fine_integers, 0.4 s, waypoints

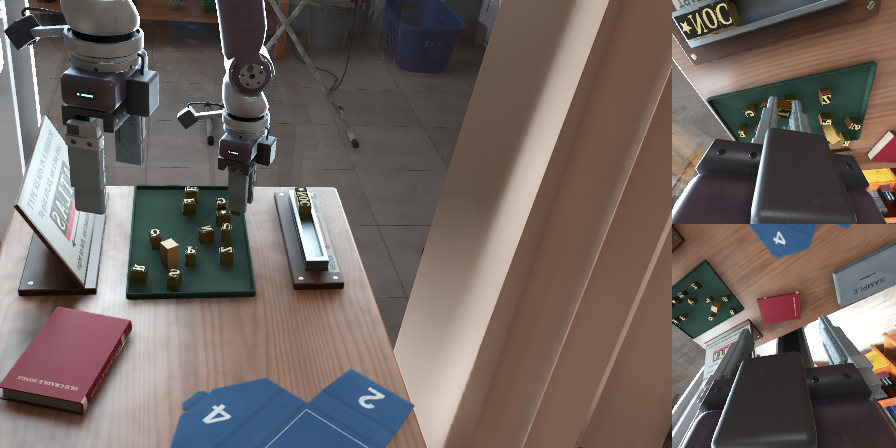R 350 -23 1088, 0 0 -100, 0 -100 0, 94. L 409 340 858, -1 1 -100, -10 -99 0, 20. Base. Camera 619 -662 1485, -5 84 -54, 99 13 12
34957,-2276,108790,31395,3,-31,9400,40870,33990,85762,-31327,1603,91,2019,0,0,0

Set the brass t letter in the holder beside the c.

34925,-2293,108792,31402,2,-19,9400,44101,35515,85724,-30261,-8268,-93,16,4,1,1
